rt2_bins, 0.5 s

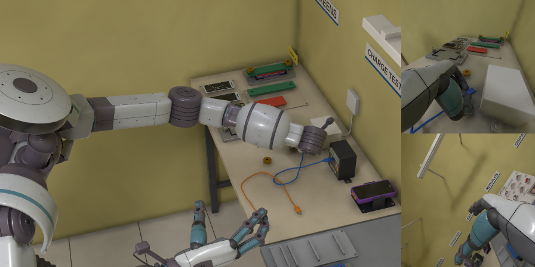R 635 -288 502, 30 95 8, 95 -31 5, 119, tips 21 -14 152, 30 130 154, 6 130 155. L 896 509 -1, 34 39 -86, 76 -65 1, 4, tips 25 -39 133, 27 -73 135, 8 -54 93. Base. Camera 668 -1231 1483, -7 78 -63, 100 3 -7

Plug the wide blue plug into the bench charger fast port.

0 128 128 128 128 128 128 0 128 128 128 128 128 128 128 128 128 127 125 129 127 128 130 254 129 126 127 129 130 127 129 128 125 128 128 128
